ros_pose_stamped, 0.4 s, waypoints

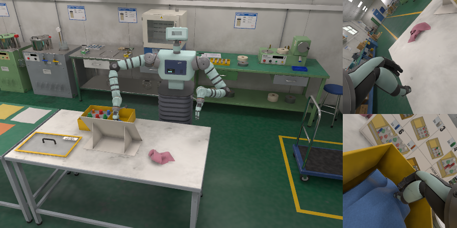R 422 -449 55, 0 0 -100, 100 -3 0, 0, tips 12 35 103, 18 47 104, 2 48 104. L 394 219 172, 0 0 -100, -100 3 0, 40, tips 12 -13 104, 18 -66 105, 3 -66 105. Base. Camera 2192 256 1232, -86 -12 -50, -14 99 1
right_pose: {position: {x: 0.4221, y: -0.4492, z: 0.0553}, orientation: {x: -0.718, y: -0.696, z: 0.000, w: 0.002}}
right_gripper: {position: 0.0000}
right_thumb: {thumb_x: 0.0118, thumb_y: 0.0347, thumb_z: 0.1029}
right_index: {index_x: 0.0180, index_y: 0.0465, index_z: 0.1041}
right_middle: {middle_x: 0.0021, middle_y: 0.0477, middle_z: 0.1043}
left_pose: {position: {x: 0.3936, y: 0.2187, z: 0.1723}, orientation: {x: 0.695, y: -0.719, z: 0.001, w: 0.002}}
left_gripper: {position: 0.0400}
left_thumb: {thumb_x: 0.0122, thumb_y: -0.0132, thumb_z: 0.1043}
left_index: {index_x: 0.0175, index_y: -0.0658, index_z: 0.1051}
left_middle: {middle_x: 0.0031, middle_y: -0.0657, middle_z: 0.1053}
base: {forward: 0.0000, left: 0.0000, turn_left: 0.000}

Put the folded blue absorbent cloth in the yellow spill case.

right_pose: {position: {x: 0.4263, y: -0.4493, z: 0.0576}, orientation: {x: -0.718, y: -0.696, z: -0.001, w: 0.001}}
right_thumb: {thumb_x: 0.0178, thumb_y: 0.0647, thumb_z: 0.0859}
right_index: {index_x: 0.0160, index_y: 0.0275, index_z: 0.0941}
right_middle: {middle_x: 0.0041, middle_y: 0.0377, middle_z: 0.0993}
left_pose: {position: {x: 0.3935, y: 0.2195, z: 0.1722}, orientation: {x: 0.695, y: -0.719, z: -0.003, w: 0.004}}
left_thumb: {thumb_x: 0.0124, thumb_y: -0.0130, thumb_z: 0.1043}
left_index: {index_x: 0.0175, index_y: -0.0659, index_z: 0.1051}
left_middle: {middle_x: 0.0032, middle_y: -0.0658, middle_z: 0.1052}
